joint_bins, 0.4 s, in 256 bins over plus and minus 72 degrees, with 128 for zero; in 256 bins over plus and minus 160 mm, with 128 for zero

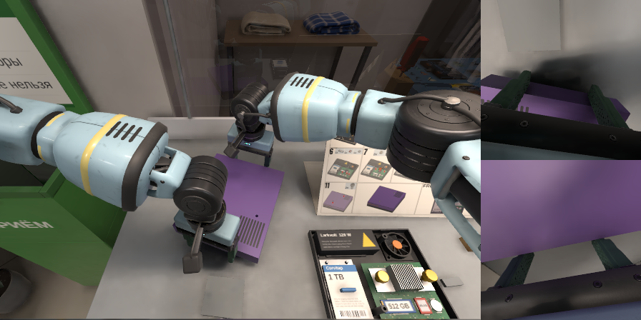R joints 109 6 -105 64 -89 75 -101, 584 -29 50, 8 -2 -100, 35 94 0, 85. L joints 117 21 -113 120 89 -70 77, 339 64 46, -7 3 -100, 35 94 0, 86. Torso joints 455. Base. Head 0 47. Camera 163 0 520, 68 0 -74, 0 -100 0

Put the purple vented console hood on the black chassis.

126 128 129 124 128 126 98 197 123 109 132 114 130 129 161 198 129 128 128 128 128 128
